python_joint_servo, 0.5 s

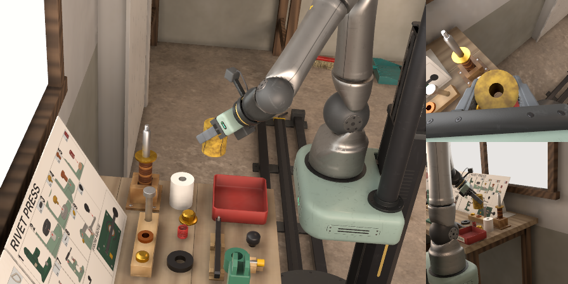R joints -10 3 43 126 -52 65 -61, 383 189 198, 54 -42 -73, -61 -79 0, 53. Torso joints 421. Camera 417 1569 1064, -2 -84 -54, -100 -2 8
arm.servo_j([-0.181, 0.050, 0.742, 2.191, -0.901, 1.135, -1.062])
arm.gripper.move(0.053)
torso.move(0.421)

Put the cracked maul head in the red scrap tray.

arm.servo_j([-0.322, 0.203, 0.791, 2.369, -0.973, 1.158, -0.631])
arm.gripper.move(0.043)
